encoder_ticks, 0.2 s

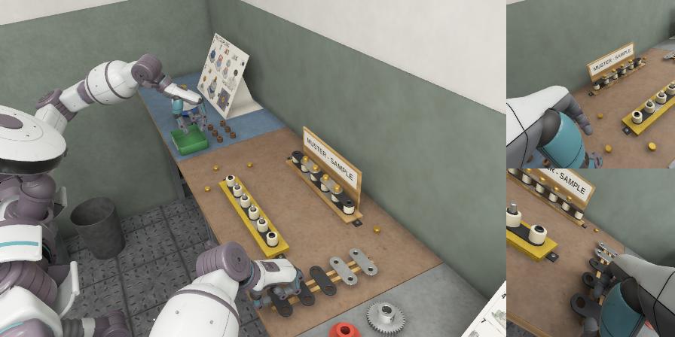R joints 138 82 -103 135 -123 65 -120, 619 -332 863, 4 0 -100, 100 1 4, 22, tips 24 29 133, 25 88 135, 8 54 93. L joints 119 82 -62 121 95 -69 32, 634 330 1025, -6 -25 -97, -97 25 0, 20, tips 21 -30 153, 22 -86 155, 8 -55 92. Torso joints 277. Base. Camera 391 -887 1693, 28 76 -58, 91 -41 -10
3618,2986,878,3583,650,2793,680,22,24,29,133,25,88,135,8,54,93,3402,2976,1346,3426,3127,1260,2410,20,21,-30,153,22,-86,155,8,-55,92,277,0,0,2048

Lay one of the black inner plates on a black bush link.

3618,2986,878,3583,650,2793,680,15,24,34,133,25,85,135,8,54,92,3402,2975,1346,3426,3127,1260,2410,19,22,-31,153,22,-85,155,8,-55,93,277,0,0,2048
